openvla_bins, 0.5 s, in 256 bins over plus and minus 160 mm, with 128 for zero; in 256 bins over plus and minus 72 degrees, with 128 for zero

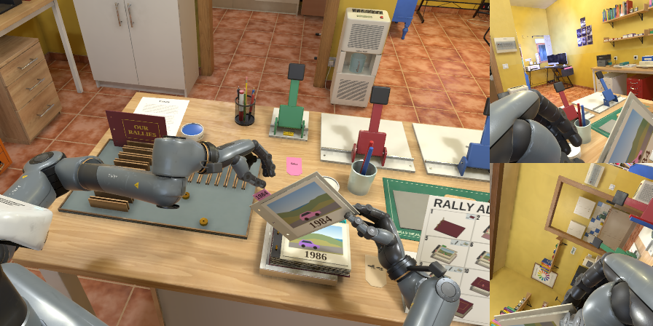R 235 114 822, -90 -44 -1, 31 -64 70, 0, tips 16 40 123, 24 56 124, 6 55 124, -13 42 57. L 43 30 820, 60 64 48, -50 77 -41, 14, tips 16 -32 124, 25 -62 125, 6 -62 125, -13 -40 66. Base. Camera 870, 3 -76 -65

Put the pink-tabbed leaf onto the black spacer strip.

150 154 121 96 125 143 0 128 128 128 128 128 128 128 128 128 128 128 128 134 126 138 141 138 161 37 128 128 128 128 128 128 128 128 128 128 128 128 128 128 128
